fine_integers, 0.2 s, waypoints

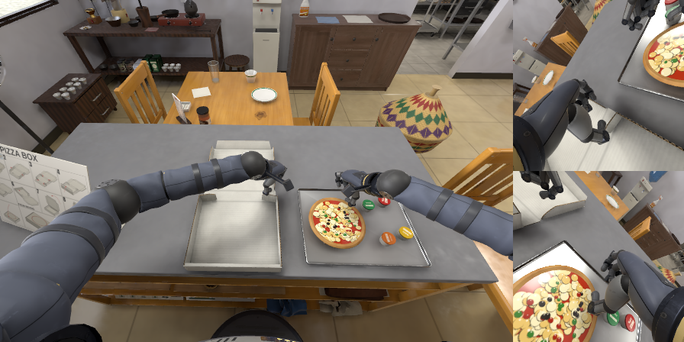R 535 -277 78, 0 0 -100, 97 24 1, 29, tips 16 17 107, 16 77 107, 6 44 74, -10 40 66, -21 39 59. L 558 -43 81, -1 0 -100, -83 56 0, 29, tips 16 -17 107, 16 -78 108, 6 -44 74, -10 -40 66, -21 -39 60. Base. Camera 128 3 680, 64 2 -77, 4 -100 0
53462,-27653,7775,19331,24742,86,2884,1599,1668,10662,1599,7729,10738,642,4375,7449,-1024,4001,6603,-2149,3910,5912,55810,-4337,8095,14696,-27696,-17,2881,1615,-1685,10657,1636,-7752,10806,608,-4380,7400,-982,-4013,6588,-2132,-3908,5978,0,0,0

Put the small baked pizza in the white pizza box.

50452,-30992,6612,20719,23641,50,2881,1589,1628,10637,1544,7759,10808,563,4374,7405,-1011,4011,6633,-2068,3901,5949,54437,-9492,6862,14647,-27769,-14,2875,1615,-1642,10631,1640,-7739,10802,609,-4387,7443,-984,-4014,6617,-2127,-3910,6000,-3,0,1
